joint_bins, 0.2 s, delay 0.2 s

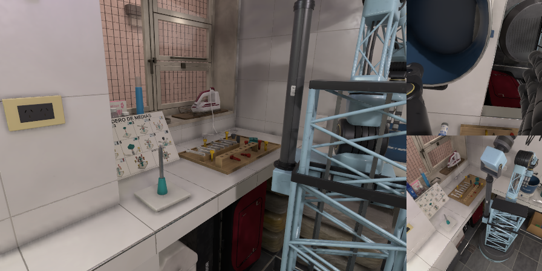R joints -12 8 -28 118 4 55 168, 553 -121 261, 0 0 -100, -99 11 0, 152, tips 0 -92 176, 30 90 178, 0 90 178, -30 90 178. Torso joints 501. Base. Camera -883 34 503, 81 52 -27, 54 -84 1

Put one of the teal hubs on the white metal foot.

128 128 128 128 128 128 128 255 128 128 128 128 128 128 128 128 128 128 128 128 128 128 128 137
